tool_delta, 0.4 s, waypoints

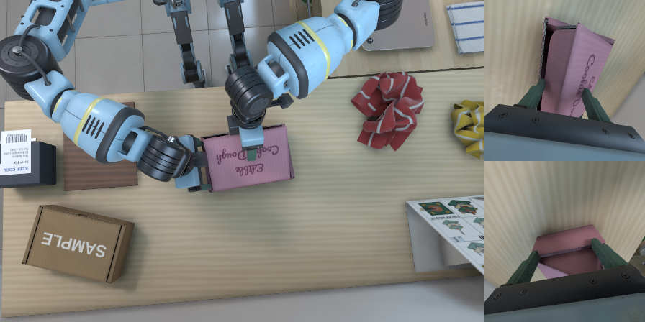R -86 778 85, 27 96 4, -17 0 99, 100. L 30 745 139, 4 96 -27, 15 -28 -95, 70. Base. Camera 860, 2 99 12, 100 -2 0

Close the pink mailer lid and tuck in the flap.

R503500510500501500501 L500487513502500500507 B500500500
